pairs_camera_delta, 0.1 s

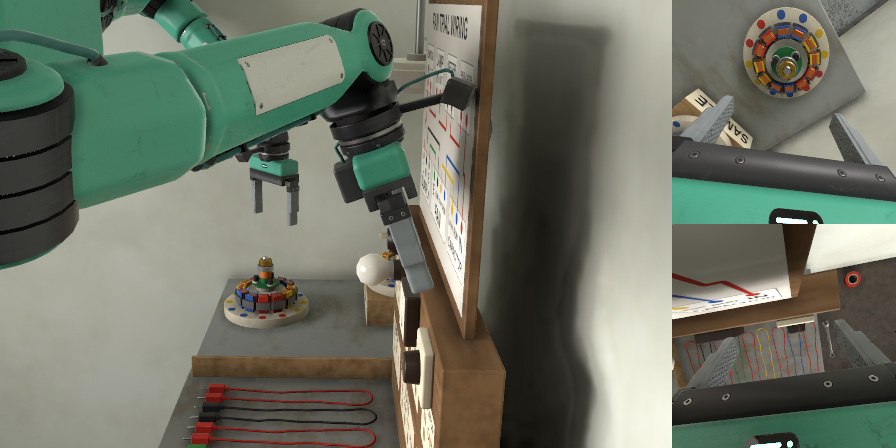R 78 32 723, 34 90 27, -1 30 -96, 110. L -131 -23 1542, -1 95 30, -67 -23 71, 110. Base. Camera 653, 1 -96 -30

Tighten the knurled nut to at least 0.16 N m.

done
